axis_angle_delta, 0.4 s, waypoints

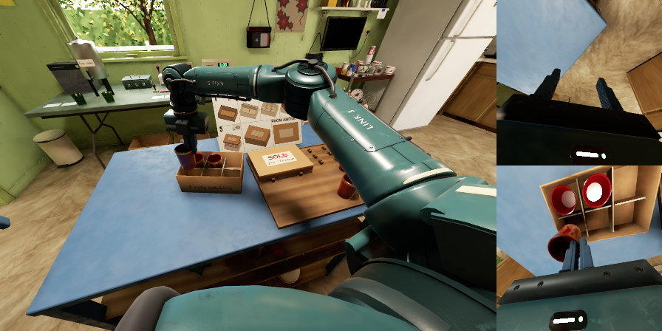R 583 -77 166, 4 7 -100, -50 -86 -8, 5. L 445 328 198, 27 0 -96, -24 97 -7, 68. Base. Head -27 40. Camera 105 -38 473, 68 -35 -65, -45 -89 0

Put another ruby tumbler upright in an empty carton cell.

right position: -0.2 0.1 -3.9; rotation: -0.38 -0.78 0.49 1.0; gripper: 0.0
left position: 0.0 0.0 0.0
